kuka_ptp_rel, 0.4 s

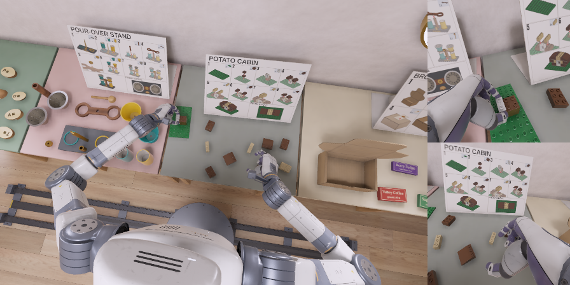R joints -5 60 -30 138 12 -60 91, 404 -199 936, 15 44 -89, 95 -32 0, 40, tips 15 9 124, 15 84 125, 6 44 74, -10 40 66, -22 39 59. L joints 29 43 -52 95 36 -39 61, 576 160 851, 4 -48 -87, -100 -9 0, 15, tips 15 -26 124, 15 -67 125, 7 -45 62, -10 -43 56, -22 -42 51. Torso joints 783. Base. Camera 198 -68 1904, 26 4 -96, 15 -99 0

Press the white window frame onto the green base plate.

R: PTP_REL {A1 -0.02, A2 0.03, A3 0.02, A4 -0.02, A5 0.02, A6 0.05, A7 0.01}
R: GRIP(40.0)
L: PTP_REL {A1 -0.28, A2 -0.25, A3 -0.09, A4 -0.65, A5 -0.18, A6 0.62, A7 -0.21}
L: GRIP(0.1)
